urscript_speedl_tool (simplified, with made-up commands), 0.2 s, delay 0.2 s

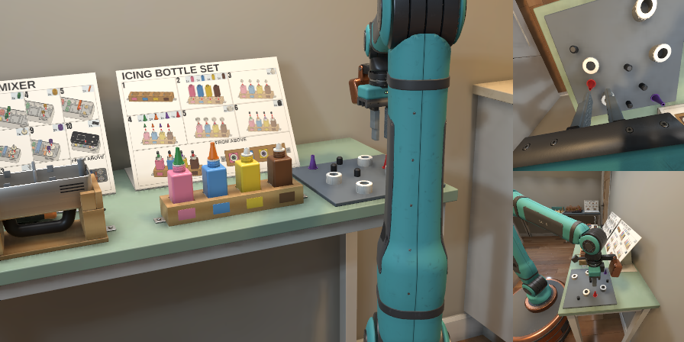R 285 407 1509, -1 100 0, -94 -1 -35, 23. Camera 506, -1 31 95, 100 4 0

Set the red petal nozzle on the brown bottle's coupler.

speedl(in_tool([0.001, 0.000, 0.036, 0.00, 0.00, 0.00]), a=5)
rq_move(201)
